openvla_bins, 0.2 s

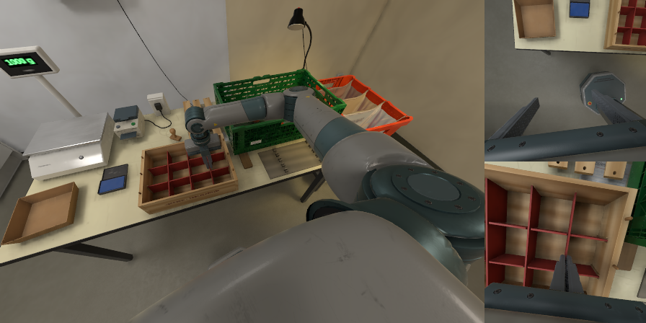R -152 17 740, 0 59 81, 96 -24 18, 3. L -540 217 251, 0 59 81, 88 -39 28, 128. Base. Head -29 54. Camera 680, 0 -59 -81

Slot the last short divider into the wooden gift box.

128 129 128 128 128 128 29 128 128 128 128 128 128 255 128 128 128 128 128
